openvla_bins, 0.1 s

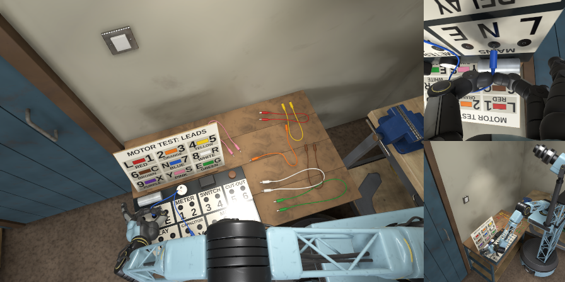R -249 279 1063, -2 -39 92, -100 9 2, 0, tips 0 -14 158, 30 102 173, 0 6 161, -30 102 172. Camera 1172, -6 -42 -91

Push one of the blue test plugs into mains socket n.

128 130 129 128 128 128 0 128 128 128 128 126 129 128 127 128 128 126 129
